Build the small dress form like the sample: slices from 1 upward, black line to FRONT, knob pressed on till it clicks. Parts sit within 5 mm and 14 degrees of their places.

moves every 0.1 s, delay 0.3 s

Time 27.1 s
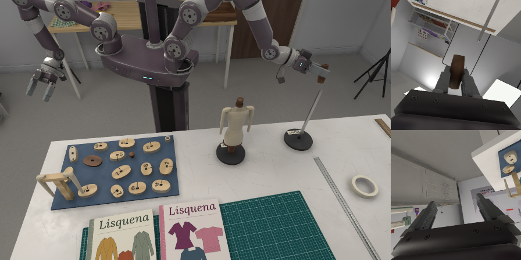C547 R308697486468558425592501461094e322595530 L626637458593528476518522596029e526568482

L502512502509514500500e510508511
L499508501505507500500e506505505
L499504500e503503501
Le501501500
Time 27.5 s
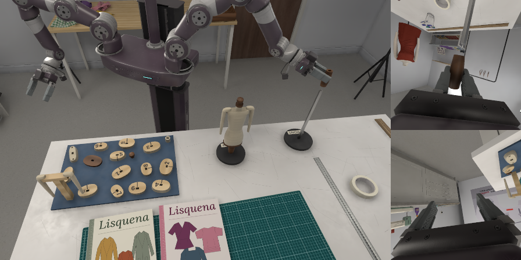C547 R308697486468558425592501461094e322595530 L632645460583533455547502588029e537575490

hold
L500500500
hold
hold
hold
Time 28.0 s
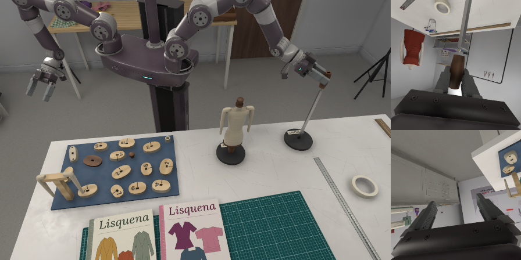C547 R308697486468558425592501461094e322595530 L631647460581534453550500587029e538576492

R499500500 L499499499
R498501499 L498499498
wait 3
L501500500499501500500
L502501500
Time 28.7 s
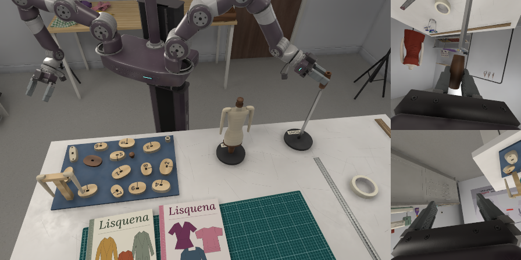C547 R308697486468558425592501461094e322595530 L631647460581534453550500587029e538576491

L502505500
L501507500500500499500
R499500500 L500509500
L499511500
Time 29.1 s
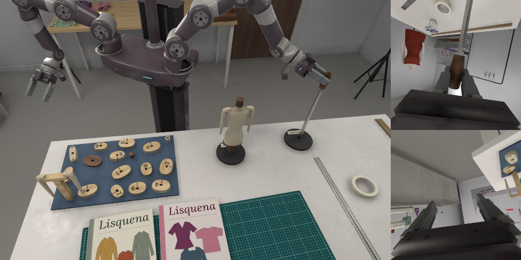C547 R308697486468558425592501461094e322595530 L632648460581534452551500586029e539577492

L499518500
L500525500
L500534500
L500542500
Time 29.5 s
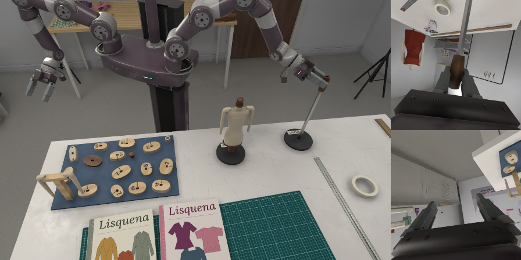C547 R308697486468558425592501461094e322595530 L632652460581533452551500586029e541580492

L499546499
L499546500
L499546500
L499547500
